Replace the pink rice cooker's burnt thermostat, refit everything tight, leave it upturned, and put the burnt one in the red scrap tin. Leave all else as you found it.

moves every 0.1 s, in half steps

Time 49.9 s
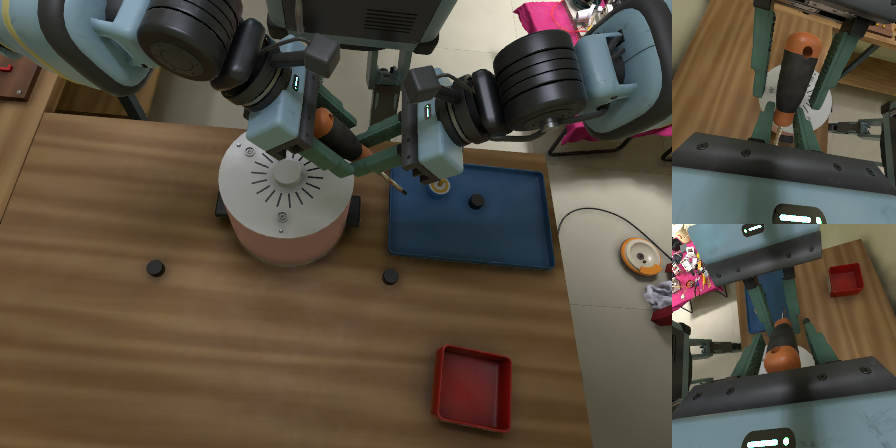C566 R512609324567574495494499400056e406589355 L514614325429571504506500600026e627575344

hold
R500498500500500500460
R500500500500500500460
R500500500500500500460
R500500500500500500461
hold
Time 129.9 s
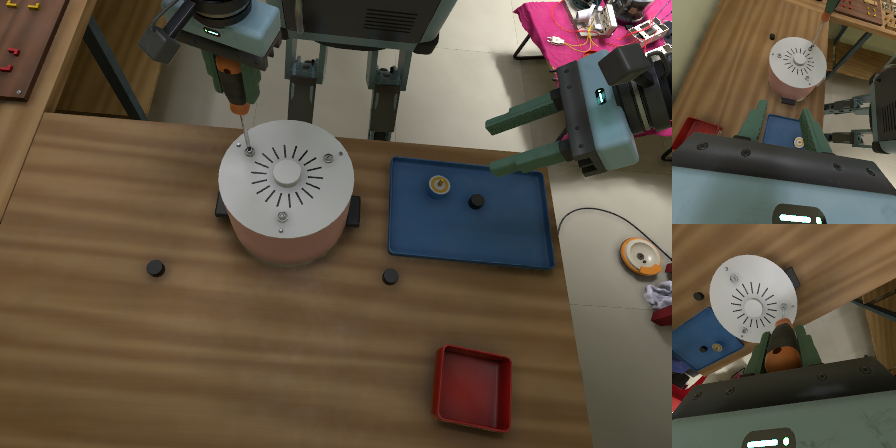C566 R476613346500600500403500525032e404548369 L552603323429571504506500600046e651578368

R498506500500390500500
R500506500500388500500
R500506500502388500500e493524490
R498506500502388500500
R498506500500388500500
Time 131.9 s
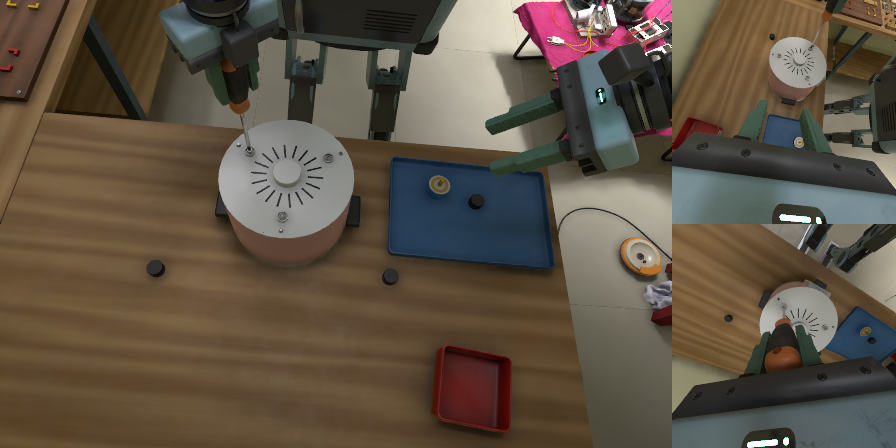C566 R476613346501600499574500567032e401568362 L552603323429571504506500600046e651578368

R500506500500424502500
R500506500500454502500
R498506500502482500500
hold
hold
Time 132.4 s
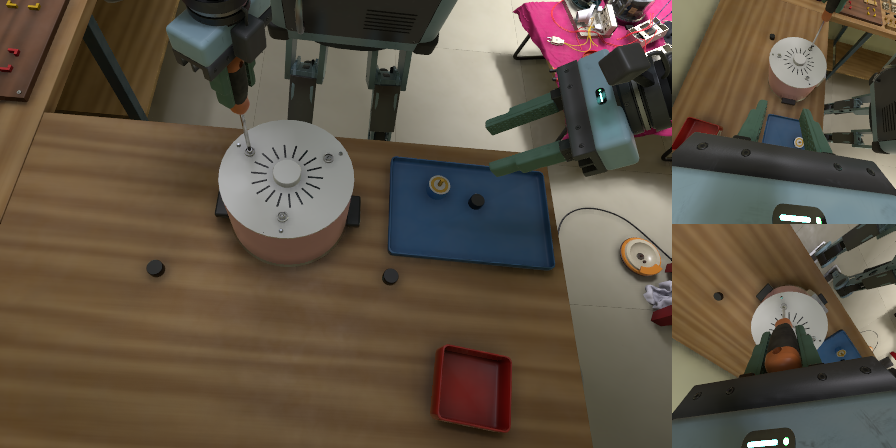C566 R476613346500600499553500585032e401570361 L552603323429571504506500600046e651578368

R500492500
R500480500500502500500
R502476500500510500500
R506482500500524500500e506478502
R512490499500554500500e508476500
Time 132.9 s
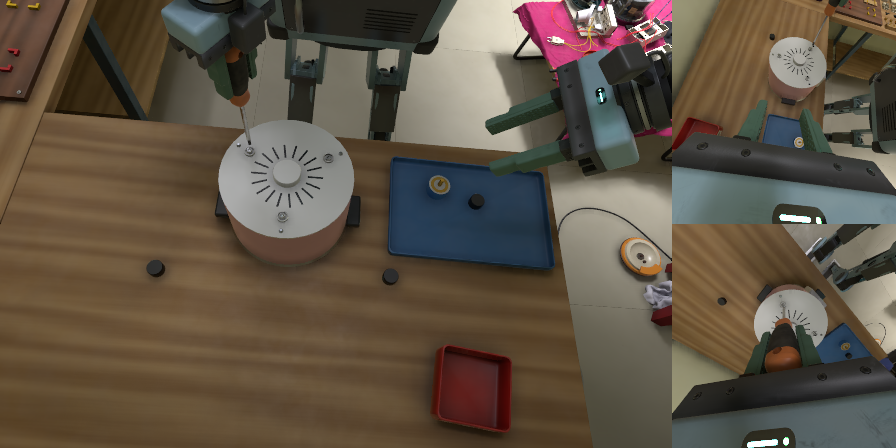C566 R477608346500600499565500576032e402567361 L552603323429571504506500600046e651578368

R516498499500580500500e514480495
R520502499502596500500e516482493
R522496499500604500500e518474493
R522500501500606500500e518472497
R522502501500606500500e518472497
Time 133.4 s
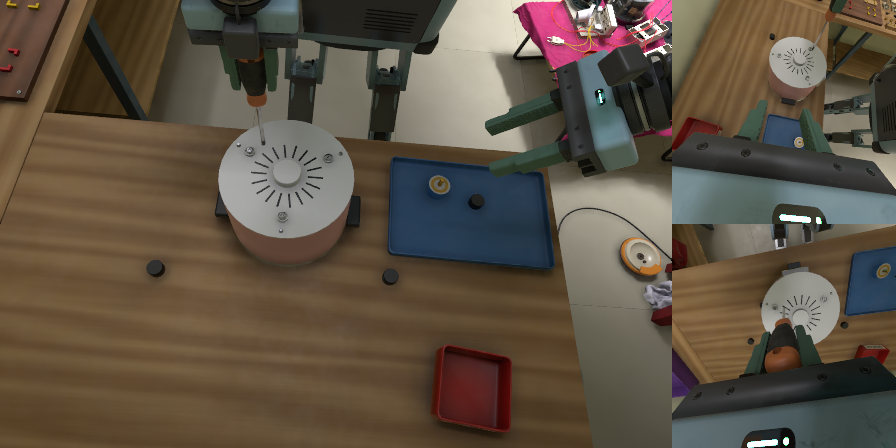C566 R483609346500600500600500492032e407561359 L552603323429571504506500600046e651578368

R522498499500608500500e520472497
R522500499500608500500e522472497
R520500499500608500500e520468501
R520500499500606500500
R522500499500606500500
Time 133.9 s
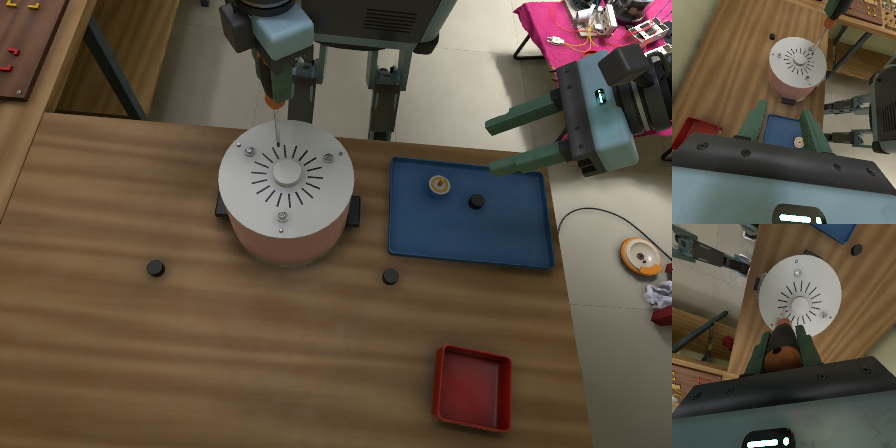C566 R489609346500600500545500411032e412552359 L552603323429571504506500600046e651578368

R522498499500608500500e526466502
R522498499500608500500
R522500501500608500500
R522500501500608500500e526466506
R522500499498608500500e529460510
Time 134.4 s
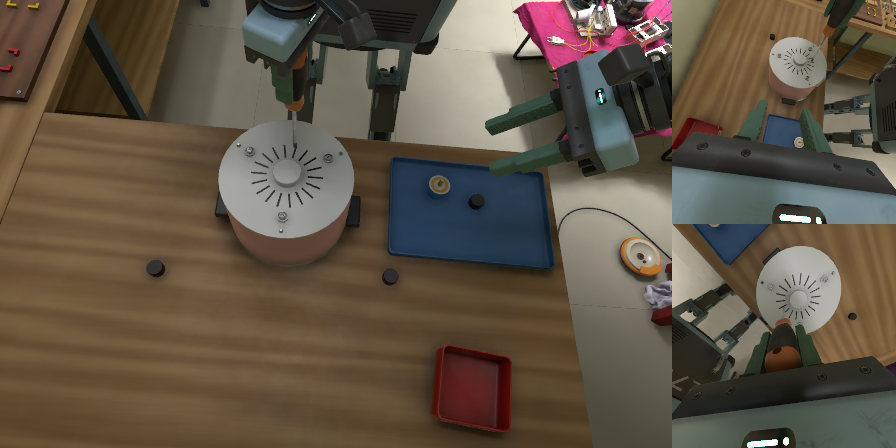C566 R495609345500600500446500416032e419543360 L552603323429571504506500600046e651578368

R522500499498606500500e529462510
R522498499500608500500e531464510
R522500499500608500500e533464512
R522500499500608500500e535462514
R520500499500606500500e535462518
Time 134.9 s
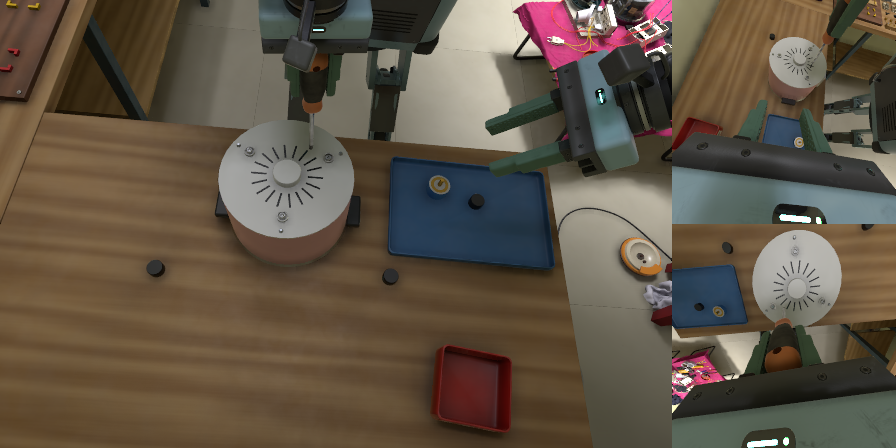C566 R501609345500600500400500503032e428533363 L552603323429571504506500600046e651578368

R522498501500608500500e539460520
R522500501500606500500e541462522
R522498499500604500500e539466522
R518502499500594500500e522494499
R514502499500578500500e503518480
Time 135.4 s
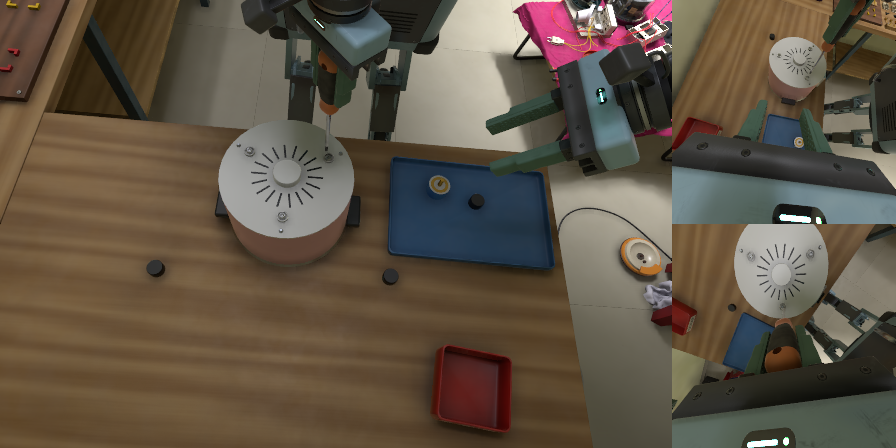C566 R507609345500600499443500582032e438525367 L553603323429571504506500600046e651578368

R508510500500550500500e497524476
R504518500500522500500e499520480
R502512500500508500500e499510490
hold
hold
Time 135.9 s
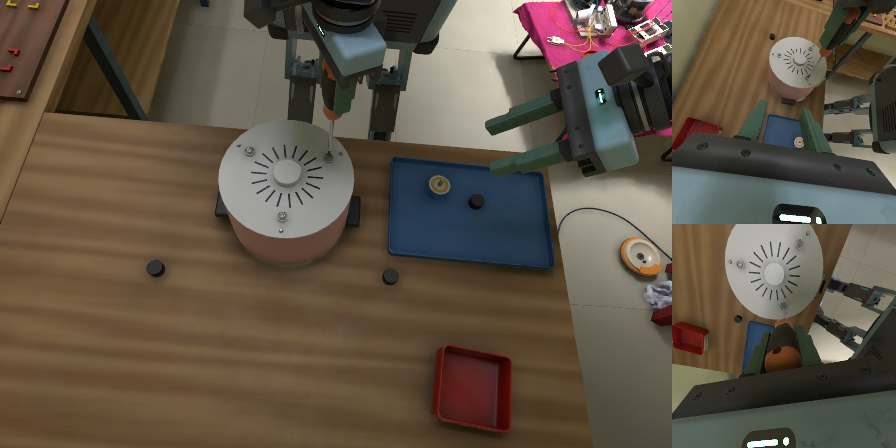C566 R507611345500600500459500591032e438529363 L552603323429571504506500600046e651578368

hold
R500504500
R500510500
R498514500
R498514500500494500500
R500508500500470500500
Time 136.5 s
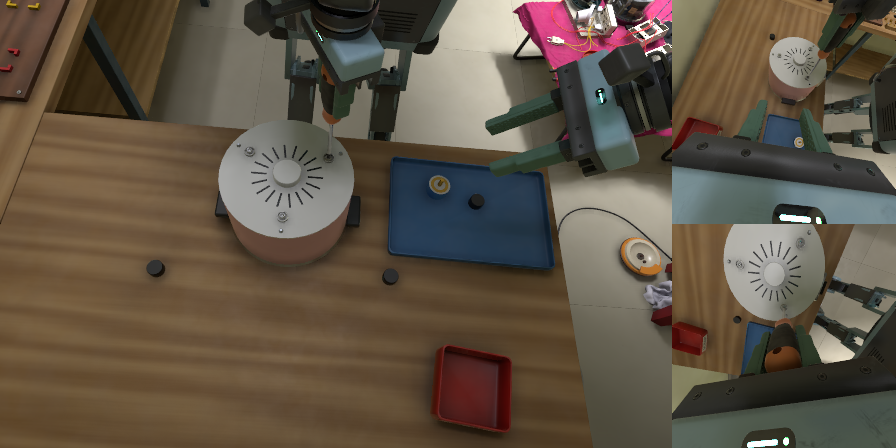C566 R507614345500600500457501590032e438530362 L552603323429571504506500600046e651577368

R500506500500442500500
R500506500502416500500
R500506500502398500500
R498506500500392500500e485538477
R498506500500390498500
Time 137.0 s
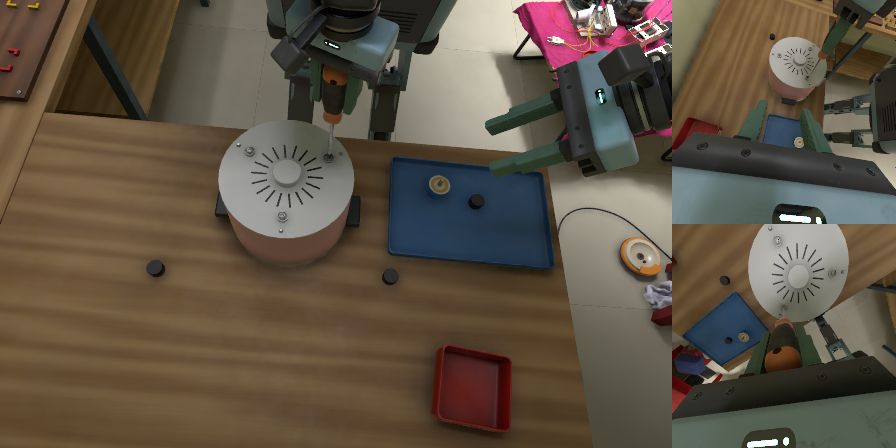C566 R507614345500600499406500533032e434538357 L552603323429571504506500600046e651578368

R498506500502388500500
R500504500500390500500e493532482
R500504500500390500500
R500504500500390500500
R500504500502390500500
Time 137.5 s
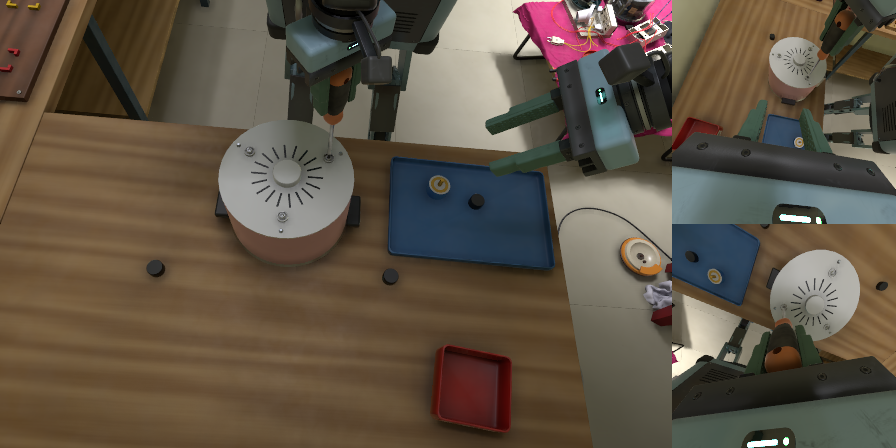C566 R507614345500600499424499435032e432548352 L552603323429571504506500600046e651578368

R498504500502390500500e493532486
R498504500500390500500
R500504502500390500500
R500504500500390500500e497530488
R500504500502390500500
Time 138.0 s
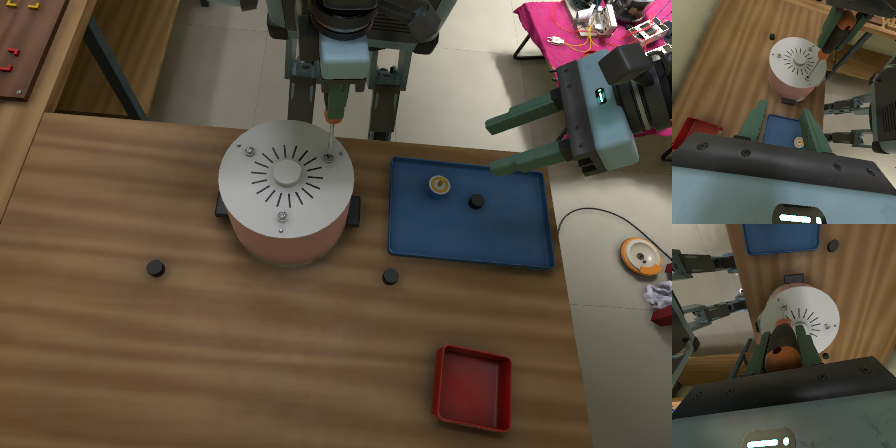C566 R507614345500600499519499402032e431556348 L552603323429571504506500600046e651578368

R498504500502390500500e500524492
R498504502500390500500
R500504502500390500500
R500504500500390500500
R500504500500390500500e502526492
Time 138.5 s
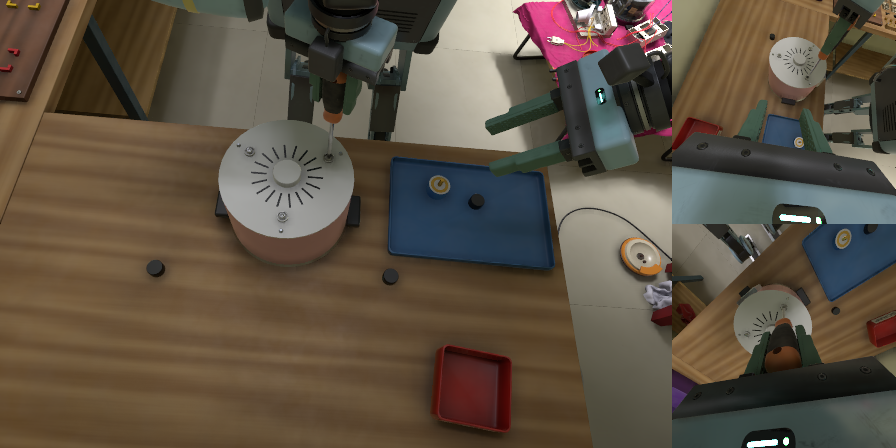C566 R507614345500600499594499466032e430563346 L552603323429571504506500600046e651577368

R500504500500388500500
R500504500500390500500
R500504500500394500500e504522494
R500504500500406500500
R500504500500426500500
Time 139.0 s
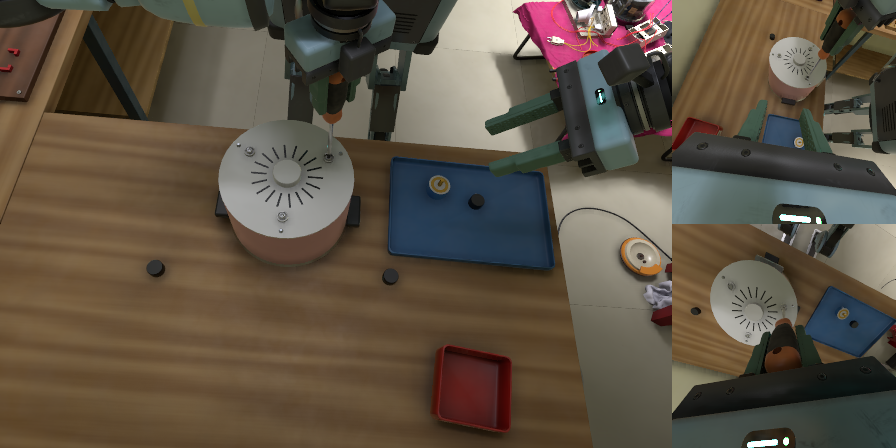C566 R507614345500600500580500560032e431569344 L552603323429571504506500600046e651578367

R500504500500458500500
hold
R500504500500496500500
hold
hold
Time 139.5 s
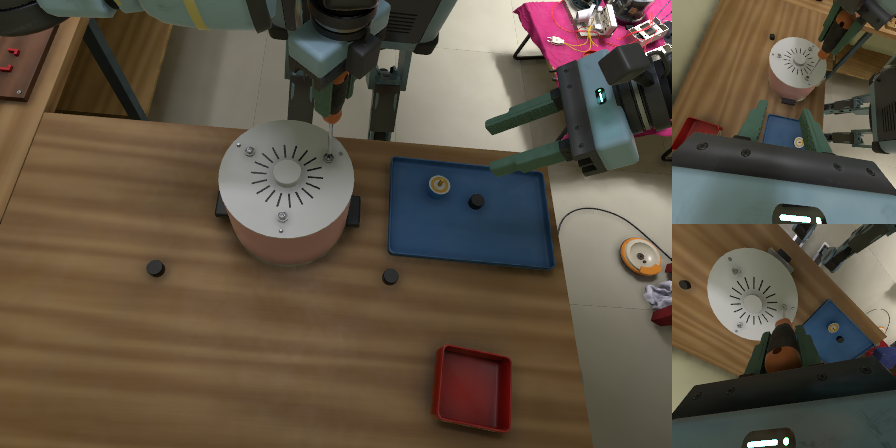C566 R507614345500600499567500574032e431570344 L552603323429571504506500600046e651578368

R500494500
R500488500500506500500
R500488500500532500500e502482504
R500494500500560500500e498478506
R500498500500584500500
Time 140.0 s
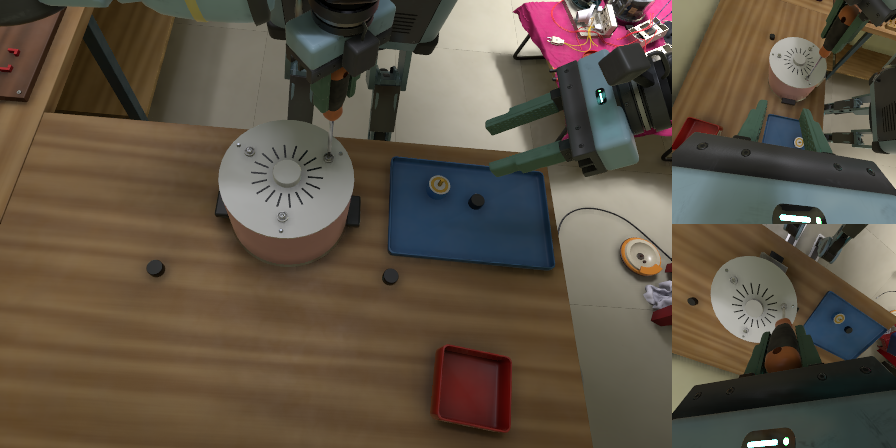C566 R507612345500600499583500556032e431567344 L552603323429571504506500600046e651578368

R500500500502600500500
R498502500502608500500e498474508
R500498500500610500500
R500498502500608500500
R500500500500610500500
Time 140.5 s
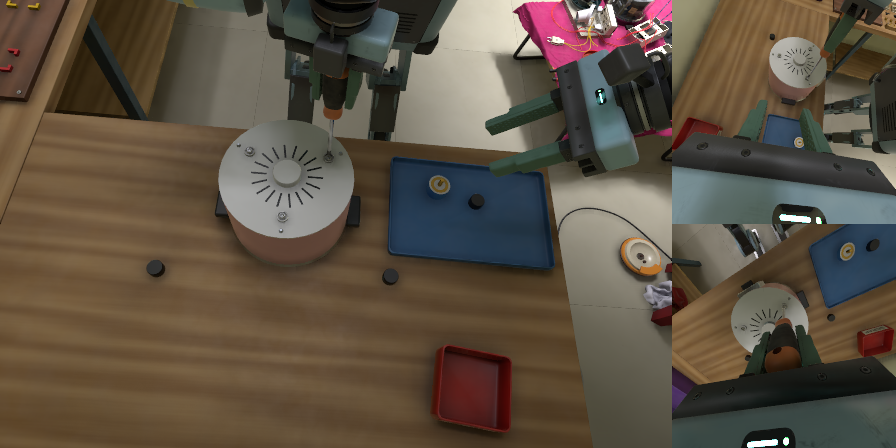C566 R507612345500600500592500461032e430561346 L552603323429571504506500600046e651578368

R500500498500610500500e500474508
R500500500500610500500
R500498500500608500500e499470512
R500500500500608500500
R500498500500610500500e505466514
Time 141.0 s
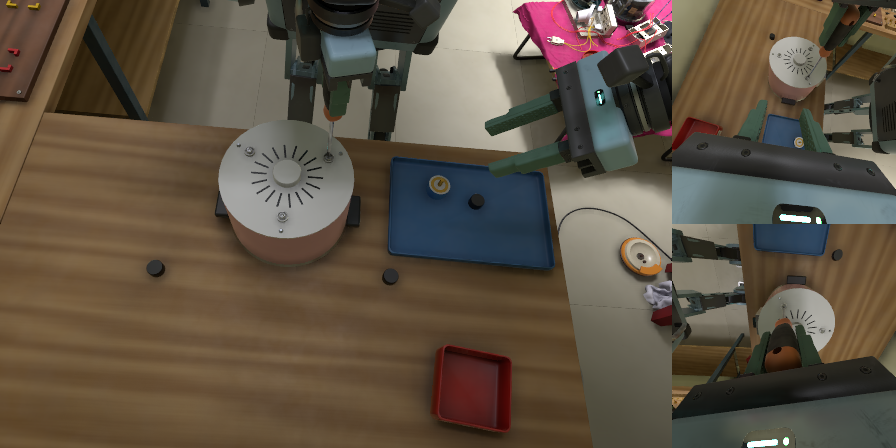C566 R507612345500600500512500401032e430554349 L552604323429571504506500600046e651578367

R500498500500608500500
R500500500500608500500
R500502502502610500500e507472514
R502498500500610500500
R500500500500610500500
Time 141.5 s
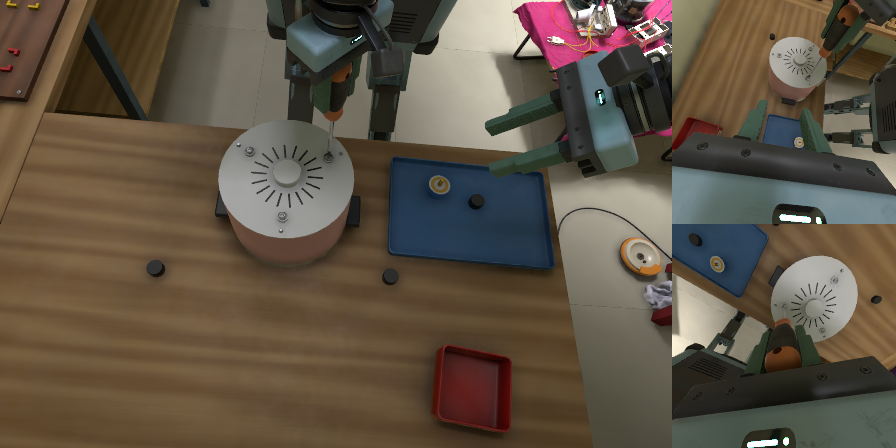C566 R507612345500600500421500439032e432545353 L552603323429571504506500600046e651578368

R500500500500610500500e509464519
R500500500500610500500
R500498500500608502500
R500498500500606502500
R500498500500594500500e513464523
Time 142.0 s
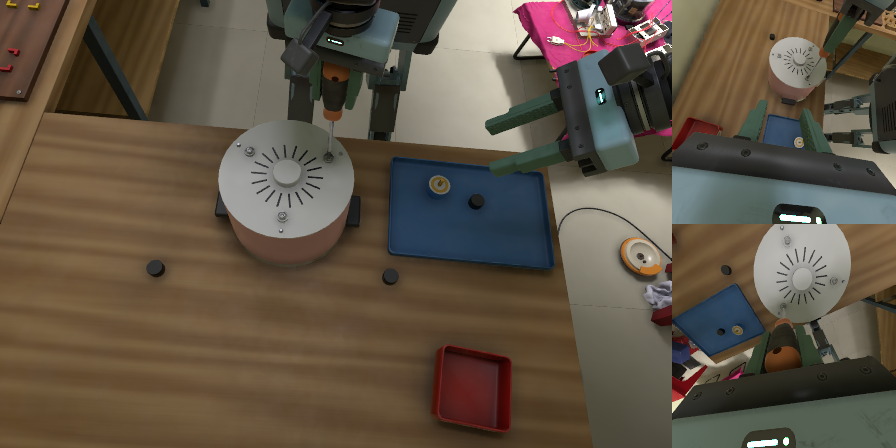C566 R507612345500600500407500538032e435536358 L552603323429571504506500600046e651578368

R500502500500574500500e507480514
R500510500500540500500e500504496
R500518500500508500500e495520484
R500512500500472500500
R500506500500440500500
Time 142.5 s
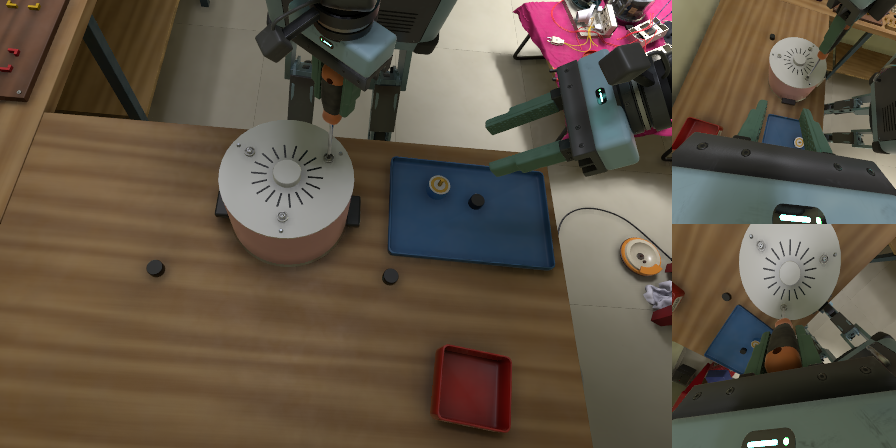C566 R507614345500600499420500560032e435536358 L552603323429571504506500600046e651577368

R498506500500414500500
R498506500502396500500
R498506500502388500500
R498506500502388500500e491534483
R498506500500388500500
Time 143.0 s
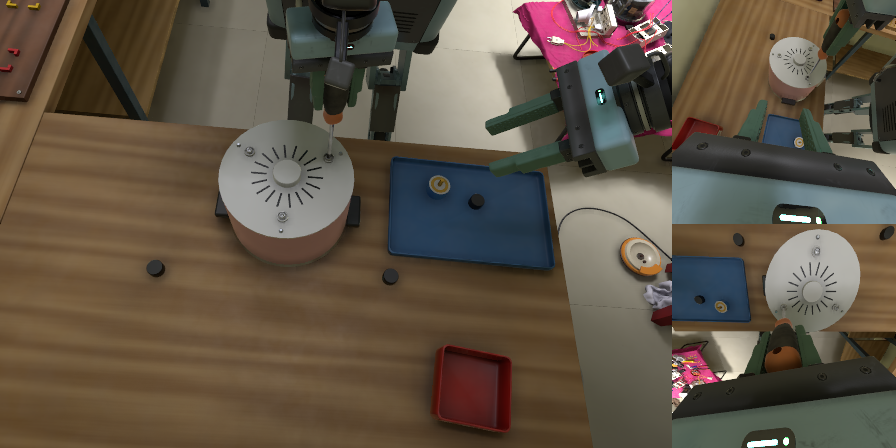C566 R507614345500600500404500472032e432545353 L552603323429571504506500600046e651577368

R500506500500388500500
R500506500502388500500
R498506500502390500500e491534487
R498506500502388500500
R498506502500388500500e495530488
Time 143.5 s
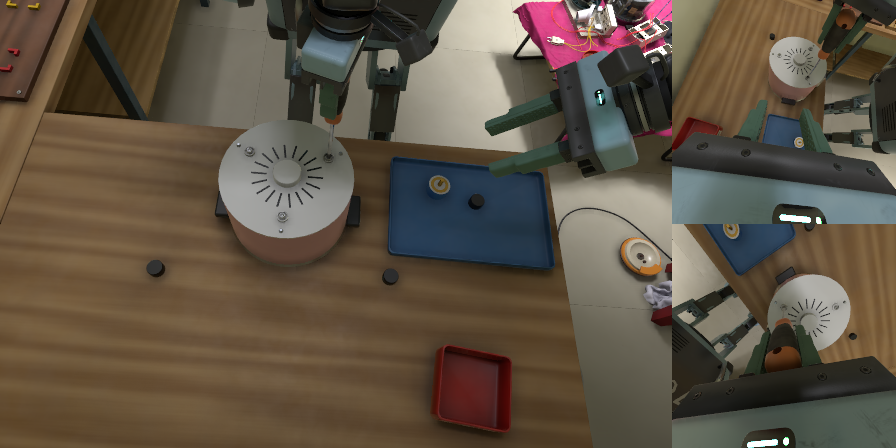C566 R507614345500600500476500403032e431554349 L552603323429571504506500600046e651578367

R498506502500388500500
R500506500502388500500
R500506500502390500500e499528490
R500506500500390500500e502518494
R498506500500392500500e498514496
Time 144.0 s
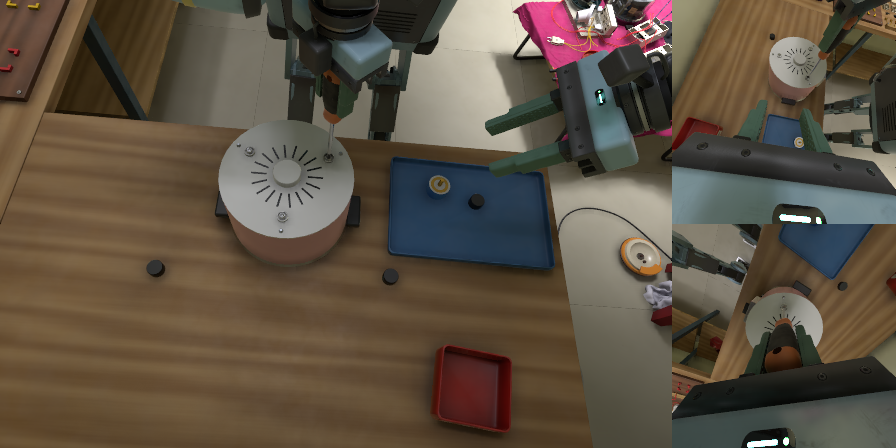C566 R507614345500600499571499430032e430560347 L552603323429571504506500600046e651578368

R498506500500392500500
R500506500500390500500e502520494
R500506500500390500500
R500506500500390500500
R500506500500390500500
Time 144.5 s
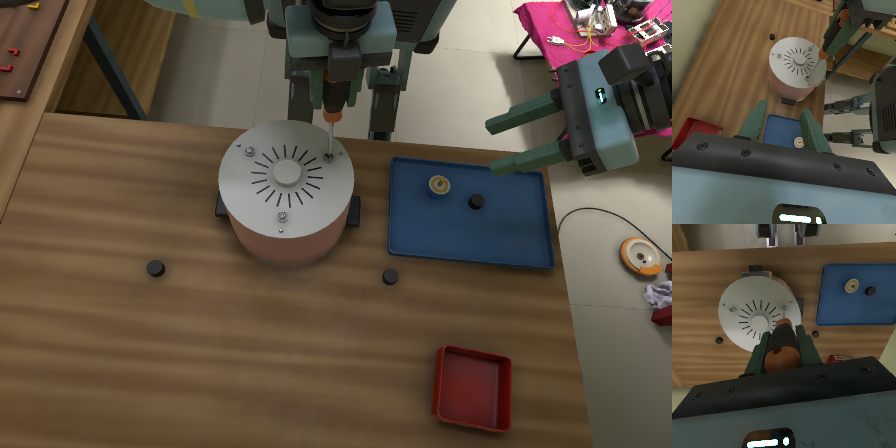C566 R507614345500600499597500524032e431565345 L552603323429571504506500600046e651577368

R500506500500402500500
R500506500500422500500e502514496
R500506500500452500500
hold
hold
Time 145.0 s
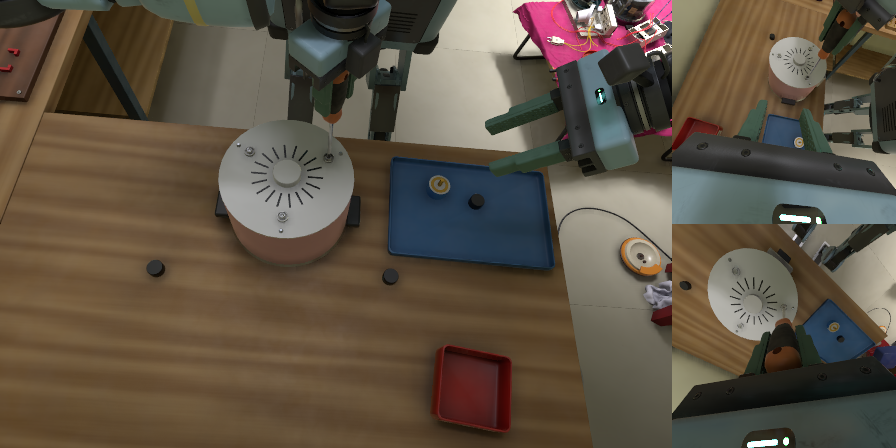C566 R507614345500600499568500574032e431568344 L552603323429571504506500600046e651578368

hold
R500496500
R500488500502504500500
R500488500502530500500
R500494500500560500500
R500498500500584500500
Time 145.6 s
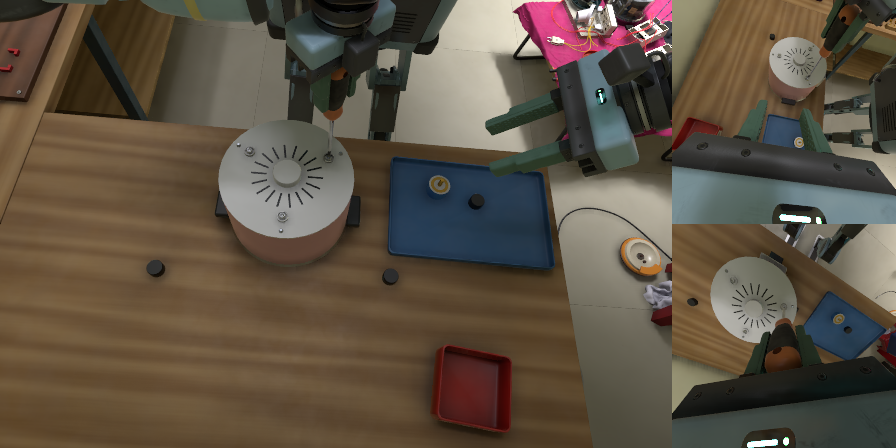C566 R507612345500600500583500556032e431567345 L552603323429571504506500600046e651578368

R500500500500600500500e494474508
R500500500500608502500
R500498500500608502500
R500500500500608500500e496476508
R500500500500610498500
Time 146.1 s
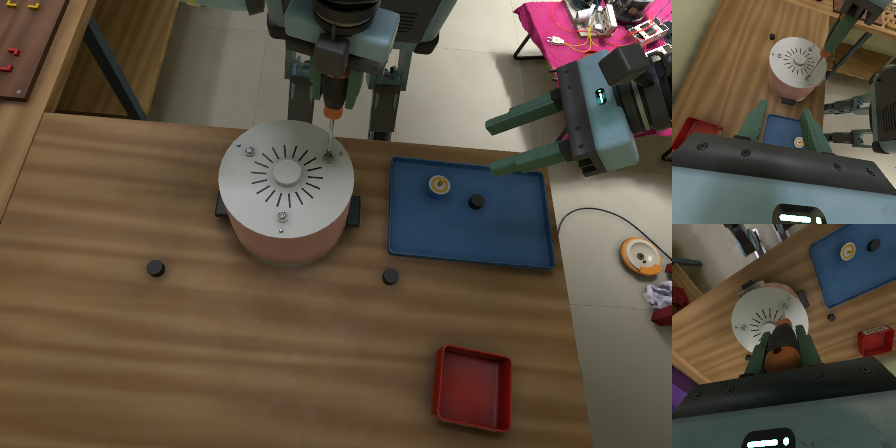C566 R507612345500600500592500461032e431560347 L552603323429571504506500600046e651577368

R500500500500610500500e499470512 Le500500500
R500498500500608500500
R500498500500608500500
R500500500500610500500e499472512
R500500500500610500500
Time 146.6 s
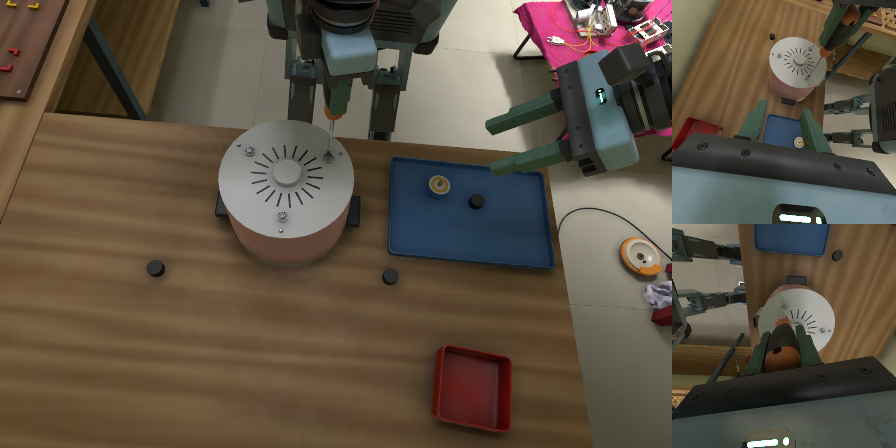C566 R507612345500600500512500401032e431552350 L552603323429571504506500600046e651577368

R500500500500610500500e507464516
R500500500500610500500
R500498500500610500500
R500500500500608500500
R500500500500608500500e509464519
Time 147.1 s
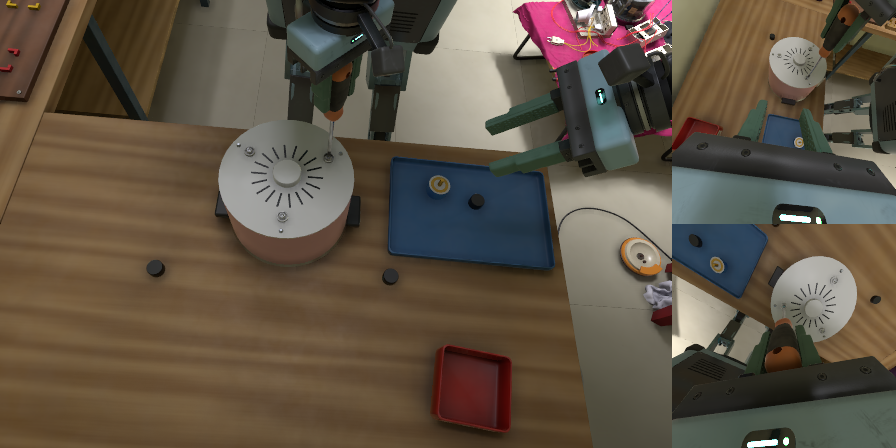C566 R507612345500600499420500440032e432544354 L552603323429571504506500600046e651577368

R500500500500608500500
R500498500500610500500
R500498500500610500500e515462523
R500500500500606500500
R500500500500592500500e509480513
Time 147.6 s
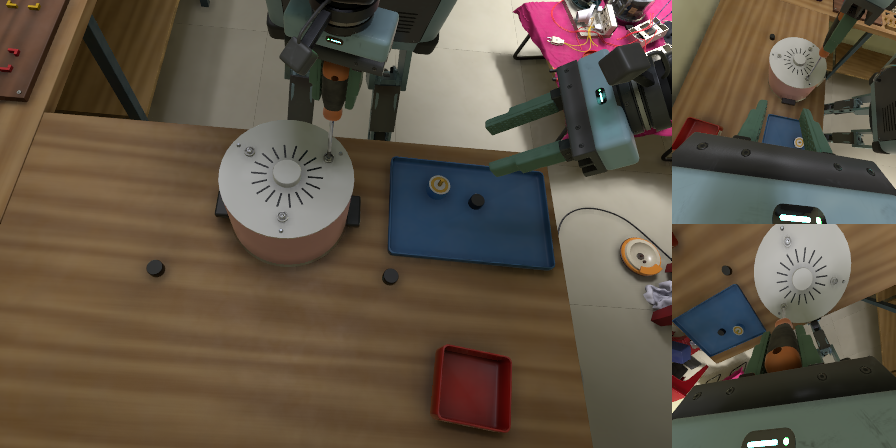C566 R507612345500600499407500538032e436533360 L552603323429571504506500600046e651577368

R500502500500572500500e502498502
R500510500502542500500
R500516500502510500500
R500512500500472500500
R500506502500440500500
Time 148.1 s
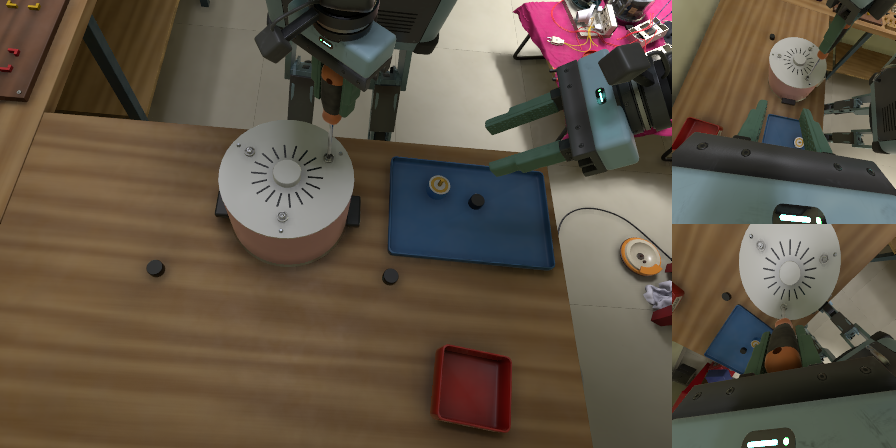C566 R507614345500600500420500560032e436534359 L552603323429571504506500600046e651577368

R500506500500414500500
R500506500500396500500
R498506500502390500500e485538479
R498506500502388498500
R498506500500388500500
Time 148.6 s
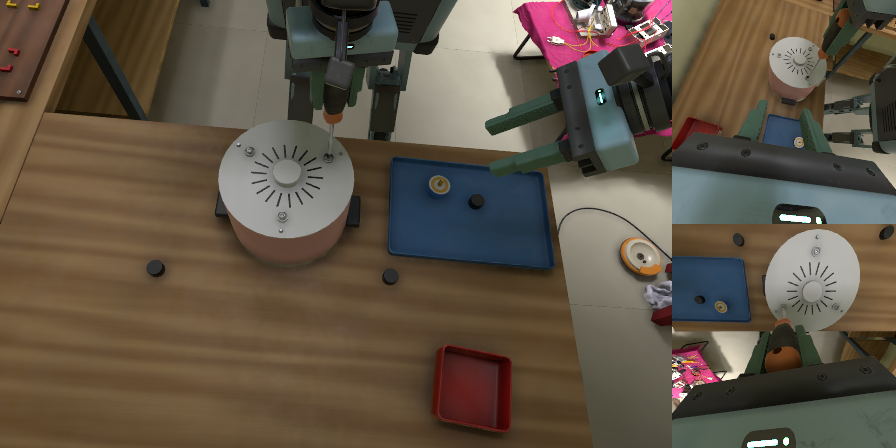C566 R507614345500600500404500472032e433543354 L552603323429571504506500600046e651578368

R500506500500388500500e493534482
R500506500502390500500
R498506500502390500500
R498506500502388500500e495532486
R498506500502388500500
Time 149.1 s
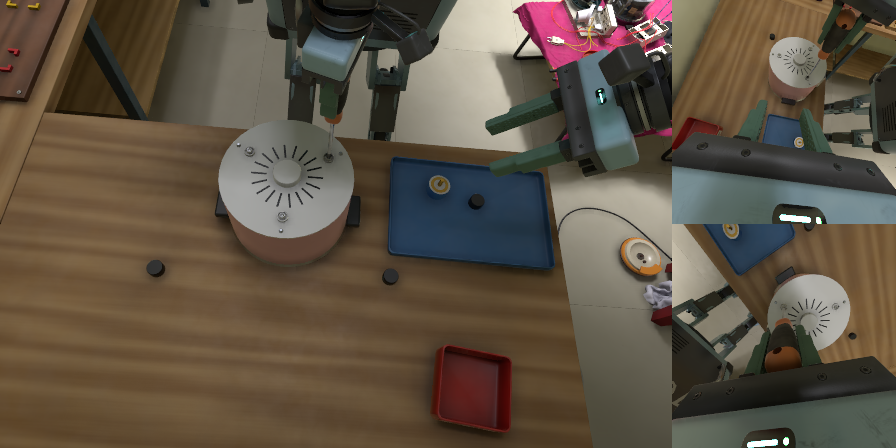C566 R507614345500600499476499403032e431552350 L552603323429571504506500600046e651577368

R498506500502388500500
R498506500502388500500e497532488
R500506500500390500500
R500506502500390500500
R500506500500392500500e498524492
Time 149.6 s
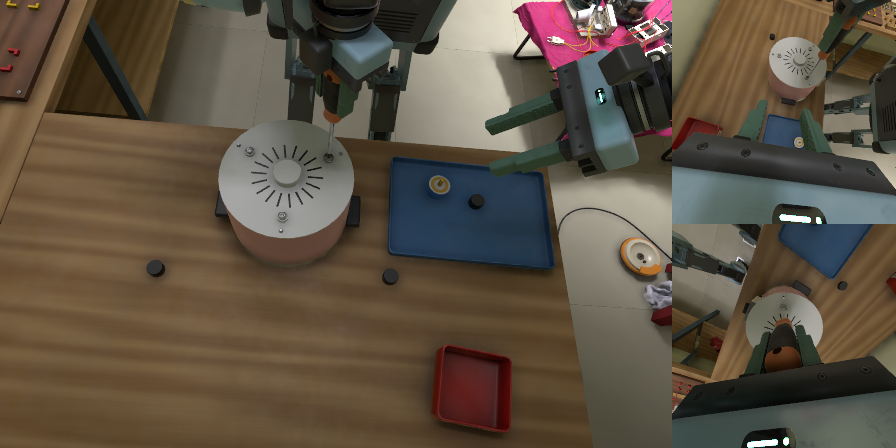C566 R507614345500600499571499430032e431560347 L552603323429571504506500600046e651577368

R498506500502392500500e498508498
R498506500502390500500
R500506500500388500500
R500506500500388500500
R500506500500390500500e502526492
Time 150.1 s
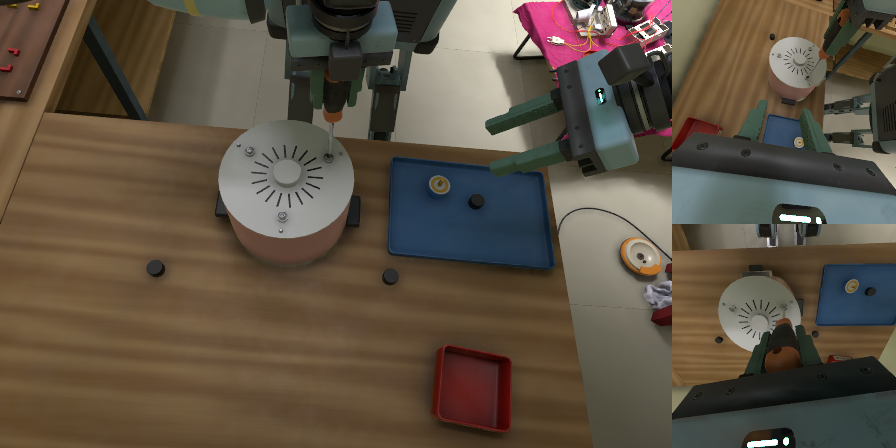C566 R507614345500600499597500525032e431565345 L552603323429571504506500600046e651577368

R498506500500404500500
R498506500500422500500
R500506500500452500500
hold
hold
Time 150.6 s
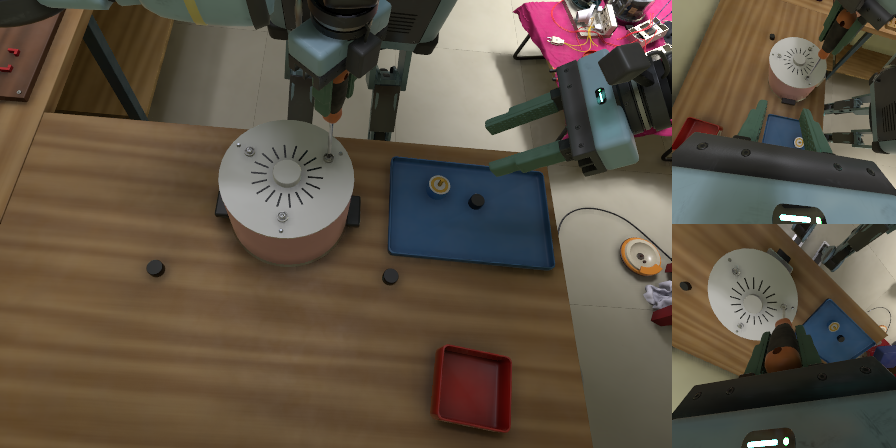C566 R507614345500600499568500573032e431568344 L552603323429571504506500600046e651578368

R500496500502498500500e498494502
R498488500502502500500e500486504
R498488500500528500500
R500496500500560500500
R500498500500586500500
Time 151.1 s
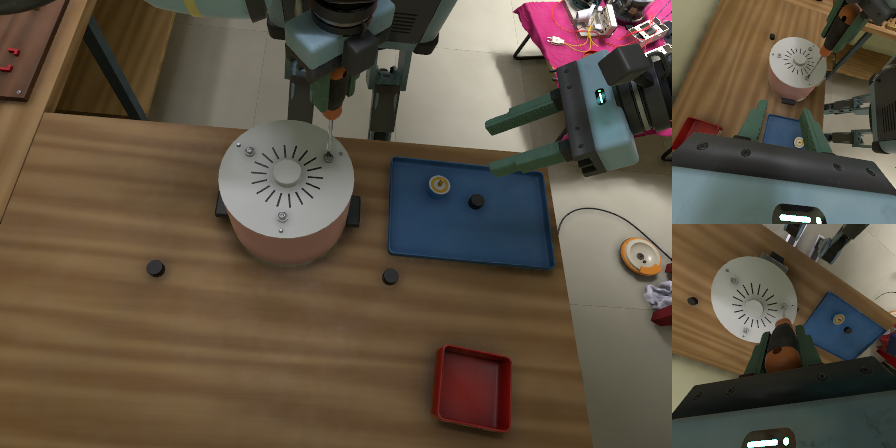C566 R507612345500600500583500556032e431565345 L552603323429571504506500600046e651578368

R500498500500602500500e498474508
R500500500500608500500
R500500500500608500500
R500500500500608500500e500474508
R500498500500608500500
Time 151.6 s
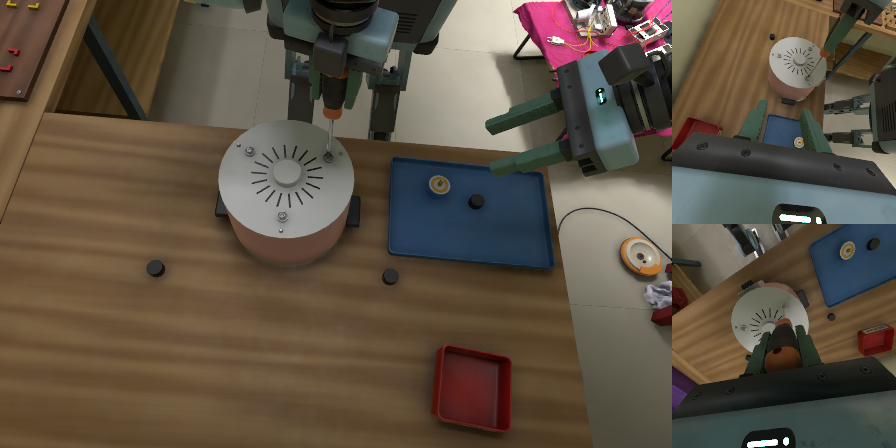C566 R507612345500600499592500460032e430559347 L552603323429571504506500600046e651577368

R500498500502608500500e499470512
R500500500502610500500
R500500500500610500500
R500498500498608500500e503468514
R500500500500608500500
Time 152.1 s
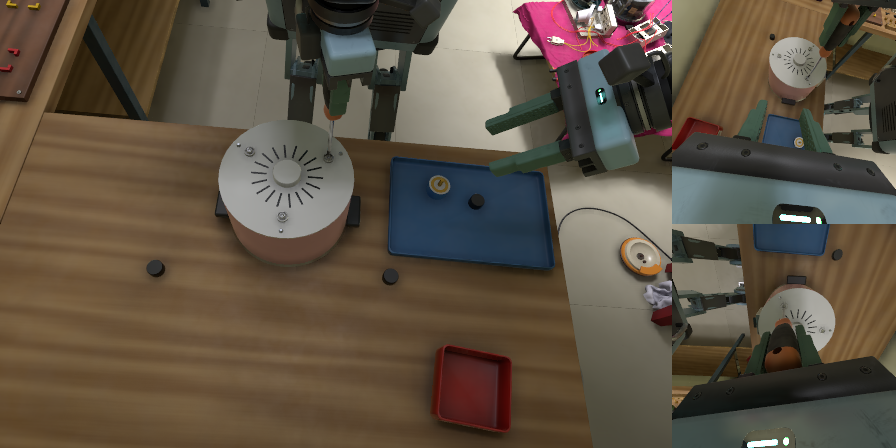C566 R507612345500600500512500401032e431551350 L552603323429571504506500600046e651578368

R502500500500608500500
R500502500500610500500e507466516
R500498500500610500500
R500498500500610500500
R500502500500610500500e511466519
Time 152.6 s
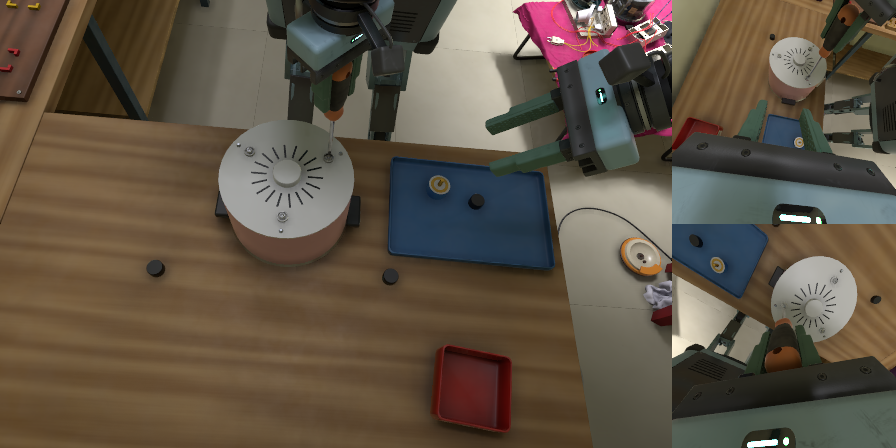C566 R507612345500600500420500440032e432542355 L552603323429571504506500600046e651577368

R500500500500608500500
R500498500500610500500
R500498500500610500500e518460525
R500500500500606500500
R500500500500592500500e507486510
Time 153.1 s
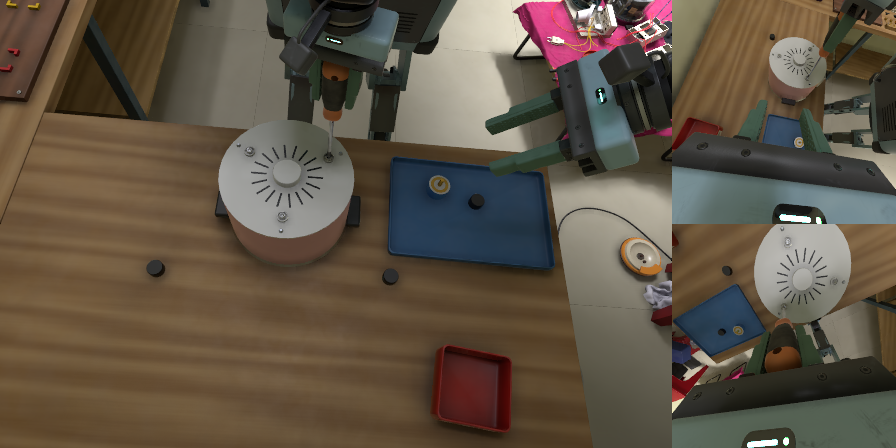C566 R507612345500600499407501537032e436532361 L552603323429571504506500600046e651577368

R500502500502574500500e498508494
R500510500502540500500e495516488
R500516500500508500500e497522484
R500512500500472500500
R500506500500440500500
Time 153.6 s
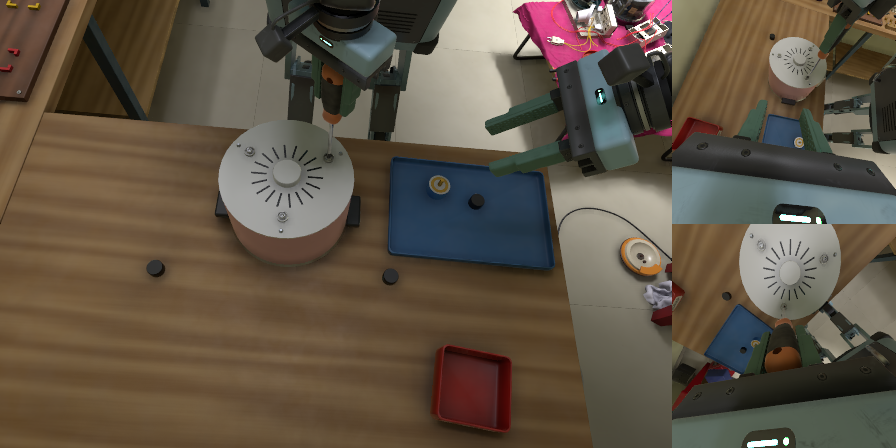C566 R507613345500600500420500560032e435536358 L552603323429571504506500600046e651577368

R498506500500414500500
R498506500500398500500
R498506500500390500500e489534481
R500506500500388500500
R500506500500388500500
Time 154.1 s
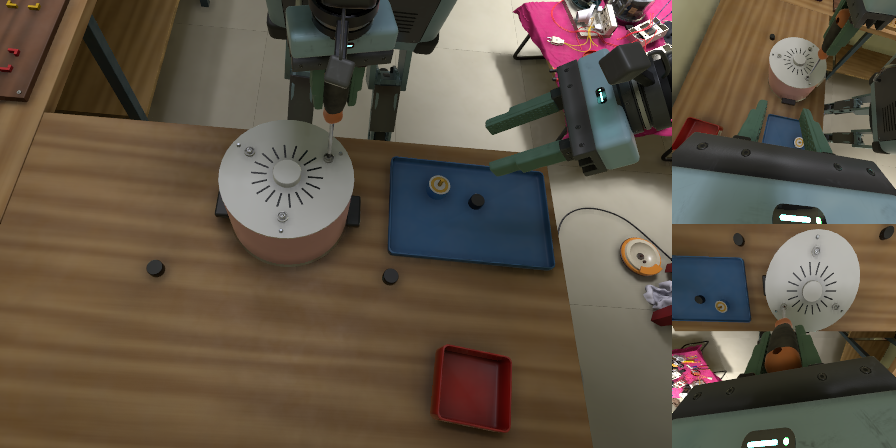C566 R507613345500600499404500472032e432544353 L552603323429571504506500600046e651577368

R500506500502388500500
R498506498502388500500e493532486
R498506500502388498500
R498506500500390498500
R500506500500390500500e495528488
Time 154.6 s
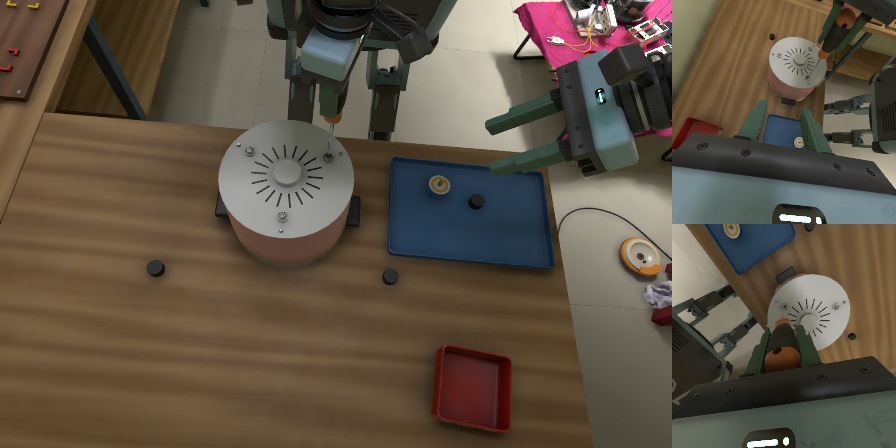C566 R507613345500600499476499403032e431553349 L552603323429571504506500600046e651578368

R500506500500390500500
R500506500500388500500
R500506500500388500500
R500506500502388500500e499528490
R500506500502390500500e500512496
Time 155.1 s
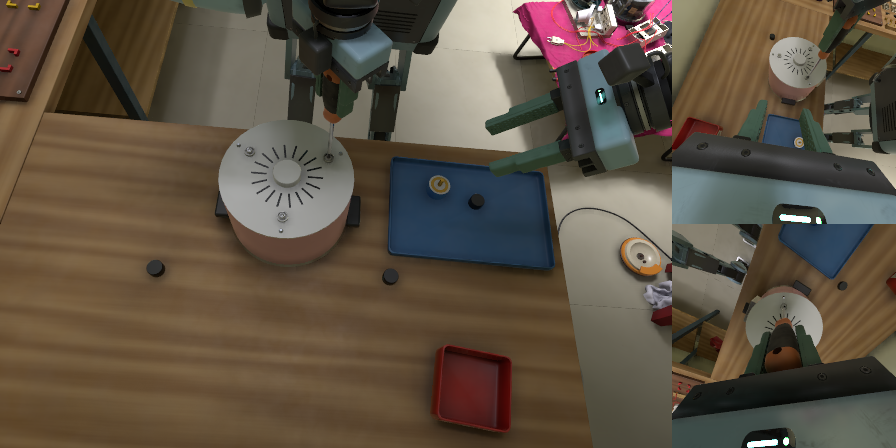C566 R507613345500600500571500430032e430560347 L552603323429571504506500600046e651578368

R500506502500392500500
R500506502500390500500e498520494
R500506500502390500500
R500506500502390500500
R500506500500390500500e500522494
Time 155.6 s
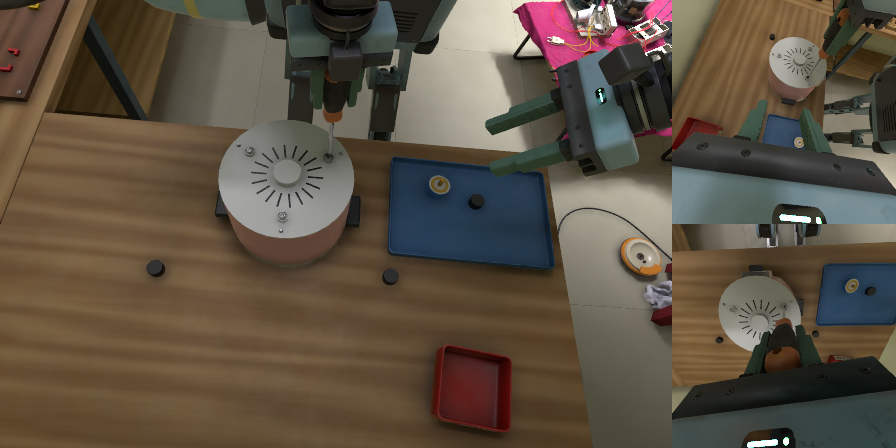C566 R507613345500600499597500525032e431566345 L552603323429571504506500600046e651577368

R498506502500404500500
R498506502500420500500
R500506500502452500500
R500506500502482502500
hold
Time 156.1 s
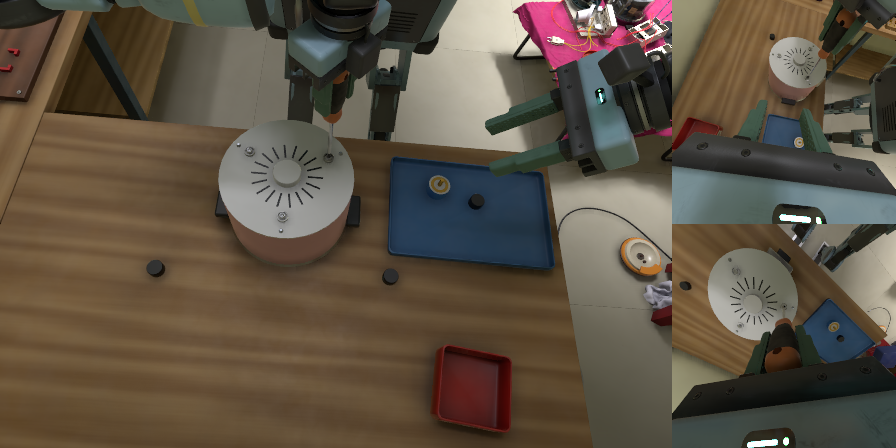C566 R507613345500600499568500574032e431569344 L552603323429571504506500600046e651577368

hold
R498496500
R498488500502504500500
R498486500502530500500
R500494500500560500500
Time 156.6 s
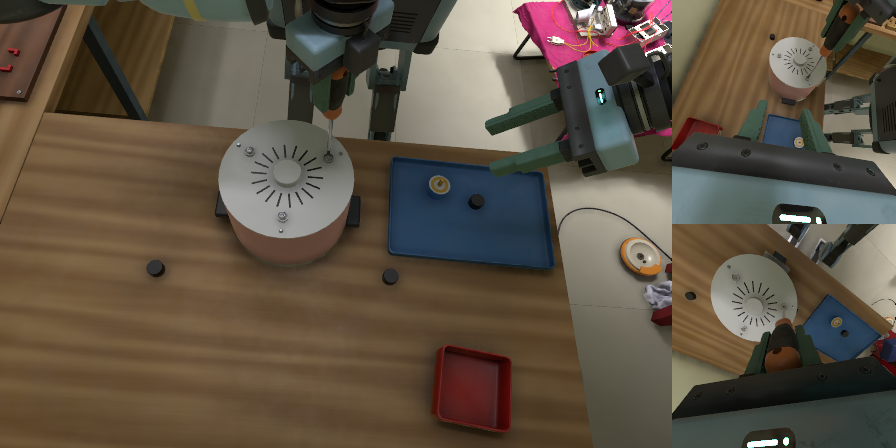C566 R507612345500600500579500562032e431567344 L552603323429571504506500600046e651577368

R500498500500584500500e496478506
R500500500500600500500
R500500500500608500500e500474508
R500500502500608500500
R500498500500608500500e501470510
